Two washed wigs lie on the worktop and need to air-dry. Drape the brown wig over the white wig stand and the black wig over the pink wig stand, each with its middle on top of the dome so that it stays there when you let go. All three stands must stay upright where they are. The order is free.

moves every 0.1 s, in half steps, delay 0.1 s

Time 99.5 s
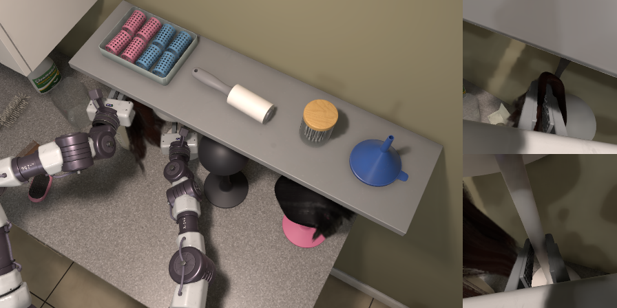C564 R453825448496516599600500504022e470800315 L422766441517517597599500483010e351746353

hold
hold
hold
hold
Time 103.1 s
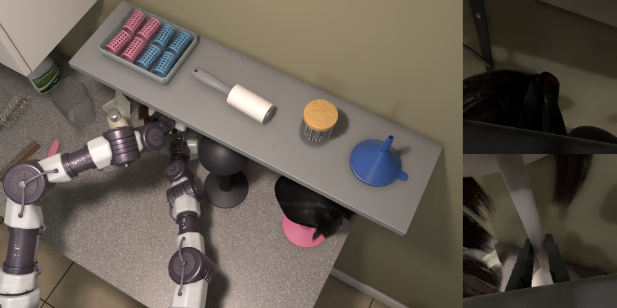C564 R453825448496516599600500504022e469800315 L469774439546529584588500452010e378750356

hold
hold
hold
hold
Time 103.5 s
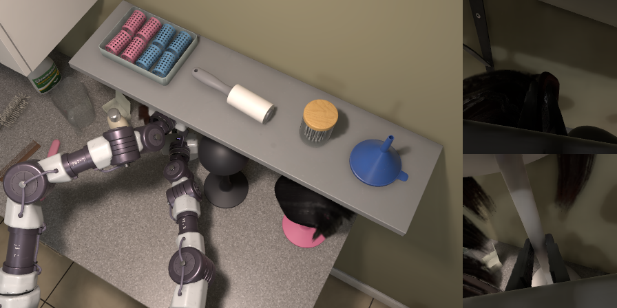C564 R453825448496516599600500504022e469800315 L469774439546529584588500452010e378750356

hold
hold
hold
hold
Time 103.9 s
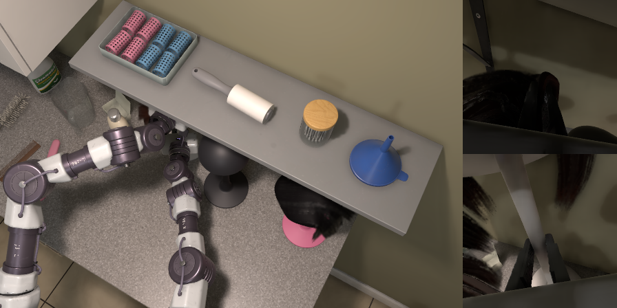C564 R453825448496516599600500504022e469800315 L469774439546529584588500452010e378750356

hold
hold
hold
hold
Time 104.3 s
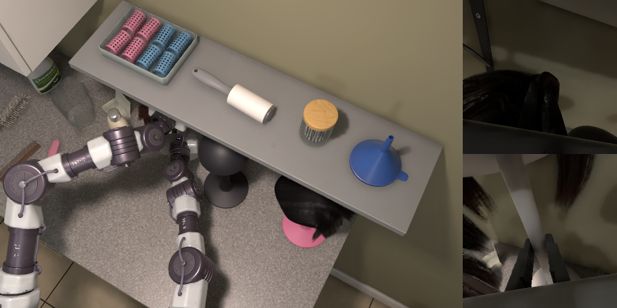C564 R453825448496516599600500504022e469800315 L469774439546529584588500452010e378750356

hold
hold
hold
hold
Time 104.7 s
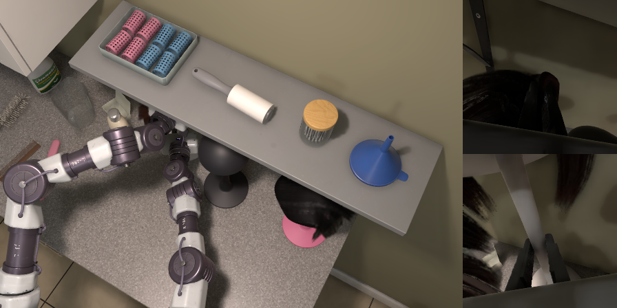C564 R453825448496516599600500504022e469800315 L469774439546529584588500452010e378750356

hold
hold
hold
hold
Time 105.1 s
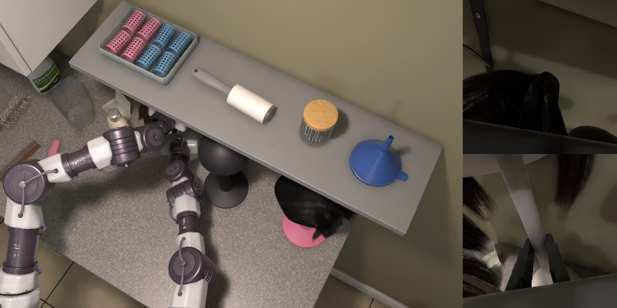C564 R453825448496516599600500504022e470800315 L469774439546529584588500452010e378750356

hold
hold
hold
hold
hold
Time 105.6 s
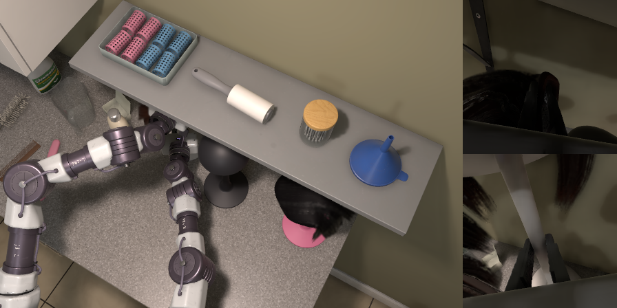C564 R453825448496516599600500504022e470800315 L469774439546529584588500452010e378750356

hold
L497488508507502495500e498502502
L493474517516504490500e489508508
L494468525520506489500
L496472528520506489500
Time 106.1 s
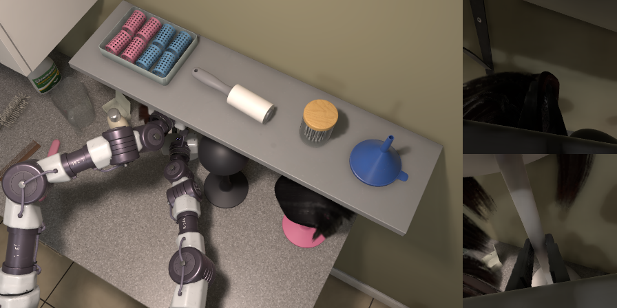C564 R454825448495516599600500505022e469800315 L469772440547524585588500452010e376750356

L499480530518506491500
L505488531515506492500
L507490532513506492500
L507494532511506492500
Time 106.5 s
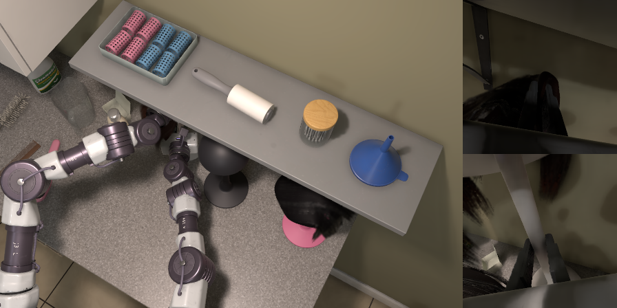C564 R453825448496516599600500504022e470799315 L469768446551512585586500449010e374754358

L507494532511504492500
L506496529511504494500
L505498519509504495500
hold
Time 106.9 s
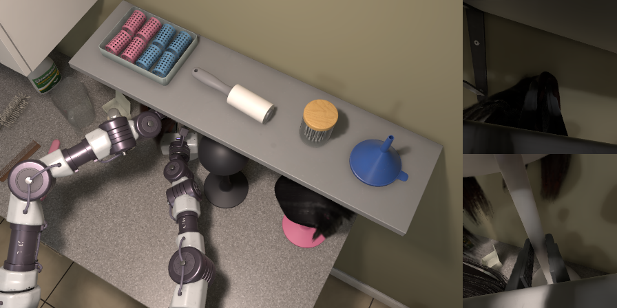C564 R453825448496516599600500504022e469799315 L471767452553505584585499447010e376758360

hold
hold
hold
hold
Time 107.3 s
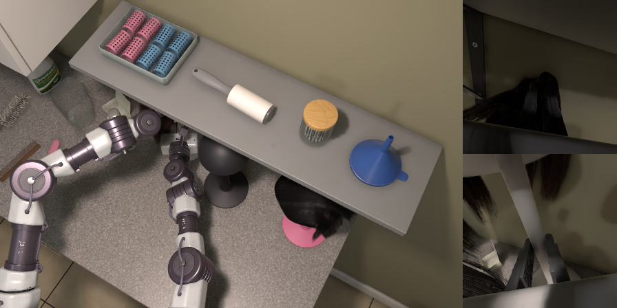C564 R453825448496516599600500504022e469800315 L471767453554503584584500446010e376759361

hold
hold
hold
hold
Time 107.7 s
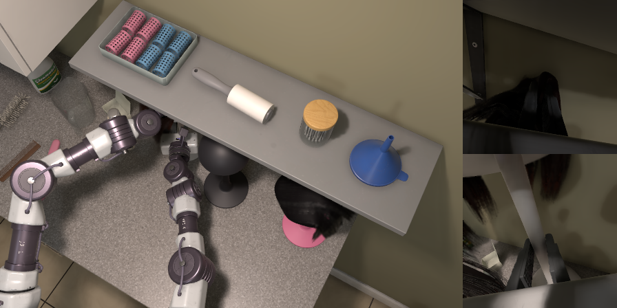C564 R453825448496516599600500504022e469800315 L471767453554503584584500446010e376759361

hold
hold
hold
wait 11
L511504492
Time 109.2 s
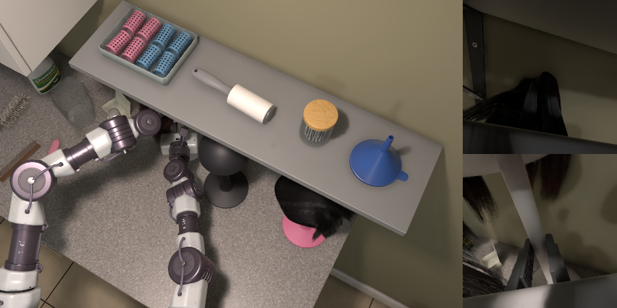C564 R453825448496516599600500504022e469800315 L471767453554503584584500446010e376759361

L521504483502502498500e520504499
L532506477502504500500
L532506475500506500500
L532510475498510500500
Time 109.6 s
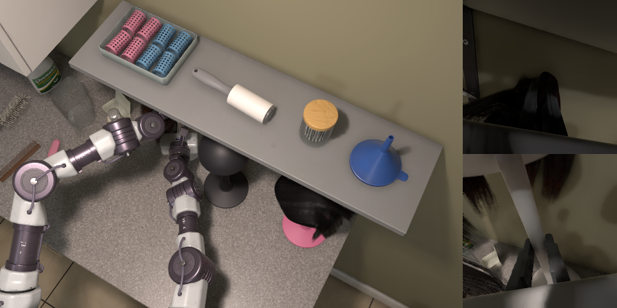C564 R453825448496516599600500504022e470800315 L474767451555503583583500445010e378758360

L530510474498514500500
L530510474498518502500
L528508476498518502500
L519506483498514502500
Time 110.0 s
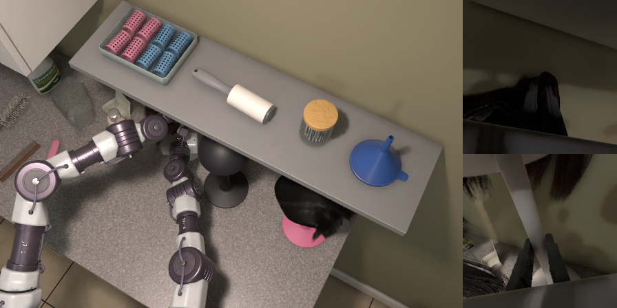C564 R453825448496516599600500504022e470800315 L480769447562505578579500438010e379759360

L510502489
hold
hold
hold
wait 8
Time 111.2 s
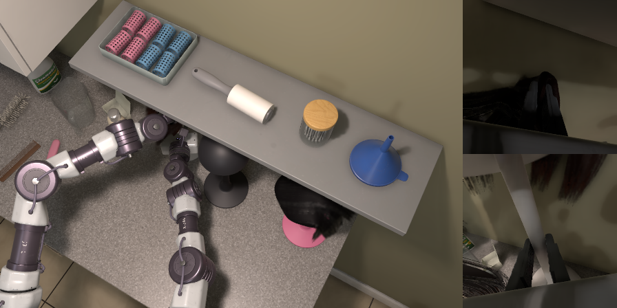C564 R453825448496516599600500504022e470800315 L482770446565507576576500435010e378759360

hold
L499498496507496509500
L495498493513488520500e527480486
L491494493518484529500
L489494492518482529500
L487498492512482526500
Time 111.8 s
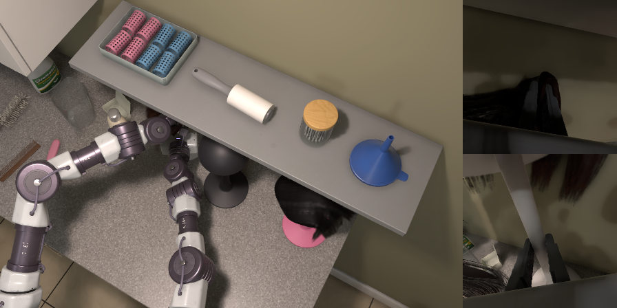C564 R453825448496516599600500504022e470800315 L481770445559509580579513440010e381755358

L485504492506484523500
L485512490499486520500
L485518490495488517500
L486522488492488515500
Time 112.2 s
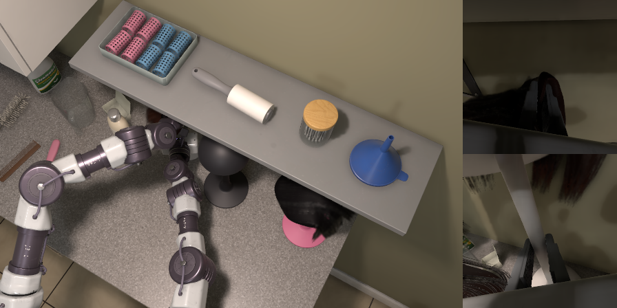C564 R453825448496516599600500504022e470800315 L478771445549513586581528449010e385752356

L486520488492488513500
L489512490494492509500
L493506495
hold
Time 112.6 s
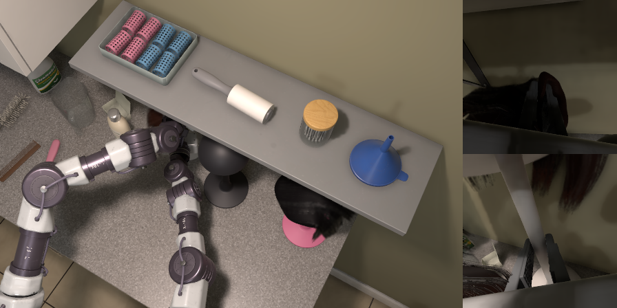C564 R453825448496516599600500504022e470800315 L476774443542521588582532453010e388750354

hold
hold
hold
hold
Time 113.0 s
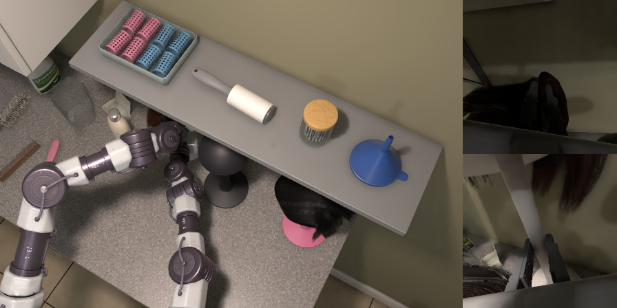C564 R453825448496516599600500504022e469800315 L475775443542522588582533453010e388750354

hold
hold
hold
hold
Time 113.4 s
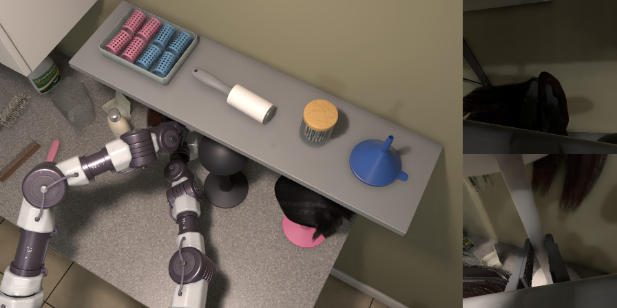C564 R453825448496516599600500504022e469800315 L475775443542522588582533453010e388750354

hold
hold
hold
L495488503498498488500
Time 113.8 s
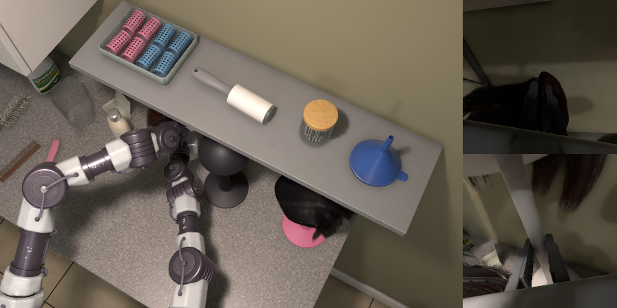C564 R453825448496516599600500504022e469800315 L475775443542522588582533453010e388750354

L491478509496496477500
L484472514495494469500e488512510
L483472516497494467500e491510509
L483472516497496465500e488514512
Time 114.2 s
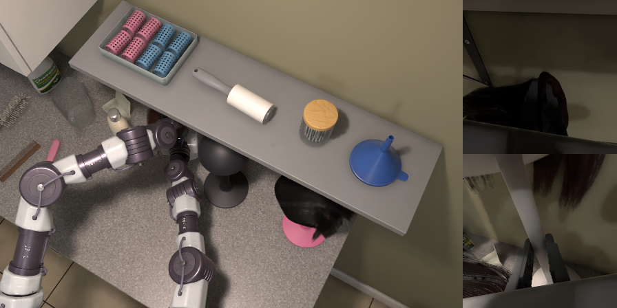C564 R453825448496516599600500505022e469800315 L473772445542518589587519455010e386751355

L483474516497496467500e486520514
L481478515495498469500
L479482517497498469500
L477484517497500469500
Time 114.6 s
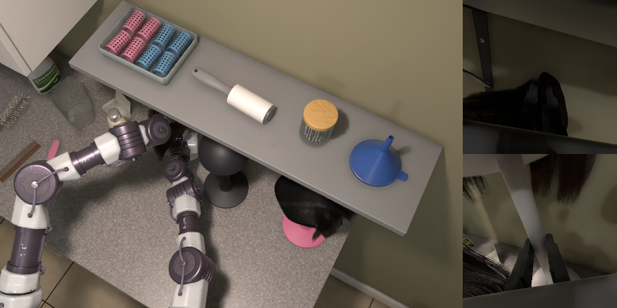C564 R453825448496516599600500505022e470800315 L471768449543513589590502456010e382753357

L479484517497500469500
L479482519496500471500
L481486517498500473500
L486488510499500482500
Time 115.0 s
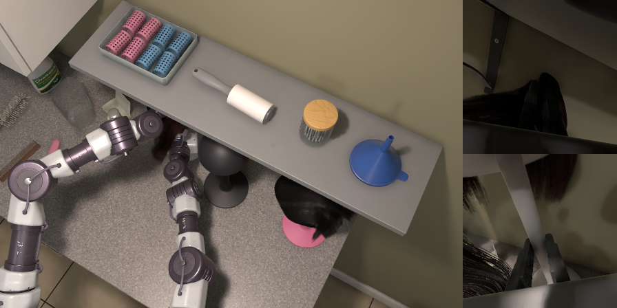C564 R453825448496516599600500504022e470799315 L466765453544506589589482457010e377757360

L494494501
hold
L501498496502500498500
hold
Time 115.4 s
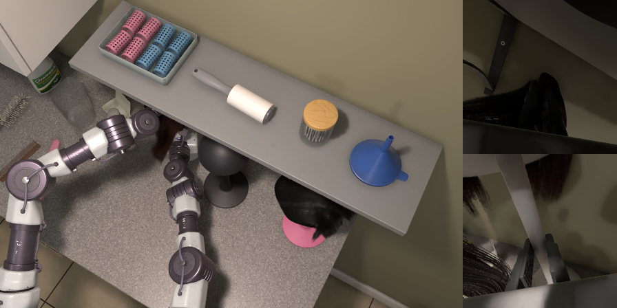C564 R453825448496516599600500504022e470800315 L465764454545504589587476458010e374758361

hold
hold
hold
hold
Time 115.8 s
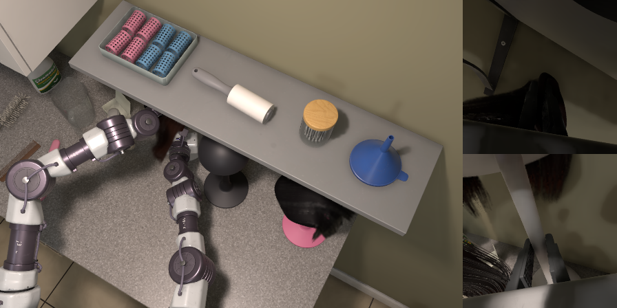C564 R453825448496516599600500504022e470800315 L464764454544504589587476458010e374758361

hold
hold
hold
hold
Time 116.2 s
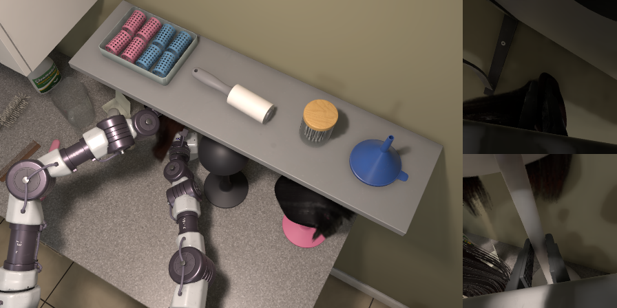C564 R453825448496516599600500504022e470800315 L464764454544504589587476458010e374758361

hold
L501498496500500500512
hold
hold
hold
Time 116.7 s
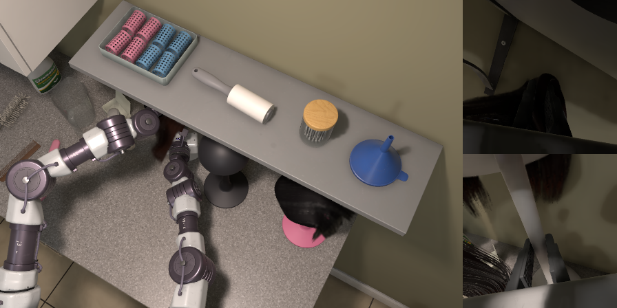C564 R453825448496516599600500504022e470800315 L464764454544505590588476458021e374758361

L501498496502500498514
hold
hold
hold
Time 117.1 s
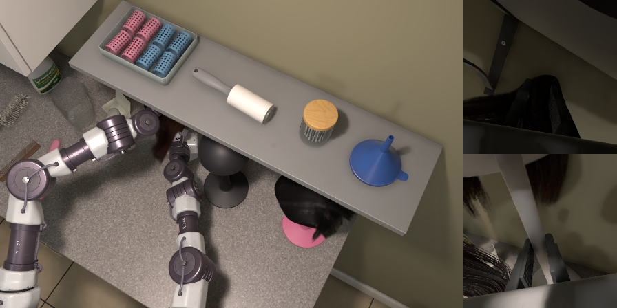C564 R453825448496516599600500504022e470800315 L464764454544504590587476458035e374758361

L503498496502500500514
hold
hold
L501498496500500500500
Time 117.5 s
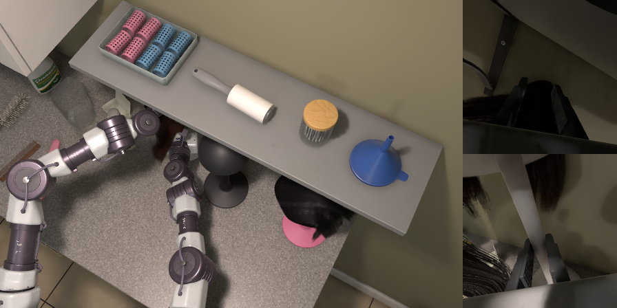C564 R453825448496516599600500504022e470800315 L465764454544504590587476458049e375759361

L499498496500500500514
hold
L501496496
hold
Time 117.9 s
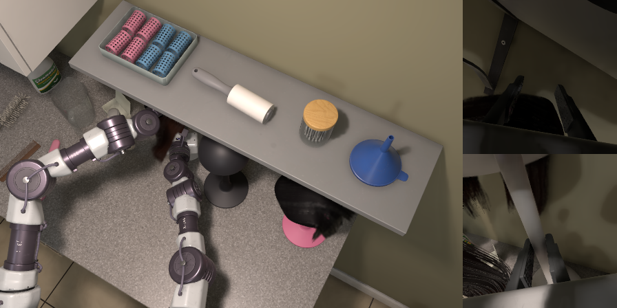C564 R453825448496516599600500504022e470800315 L464765454544504590588476458063e374759361

hold
hold
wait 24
L496496487504500503500e502496498
L491494478505500505500
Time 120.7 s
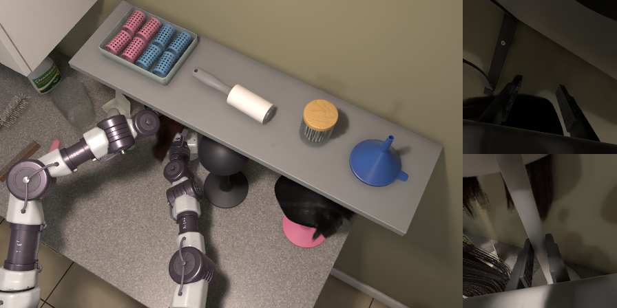C564 R453825448496516599600500504022e470800315 L465764454544504590588476458065e375758361

L488492472507500507500
L488492472507500505500
L491494470507502507500
L490494472507502507500
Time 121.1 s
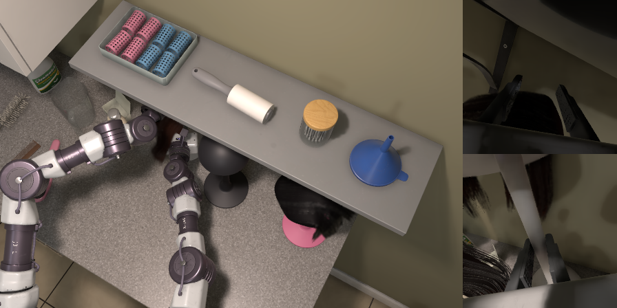C564 R453825448496516599600500504022e470800315 L462764450544502590588481457065e371756360

L492492472507500507500
L490492472507500505500
L490492472505500505500
L490492474505500505500e490490496
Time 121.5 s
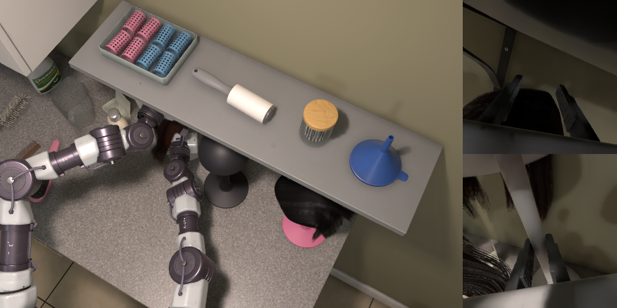C564 R453825448496516599600500504022e470800315 L461763446545500590589486456065e367755359

L495494481503500505500
hold
L501498494
hold
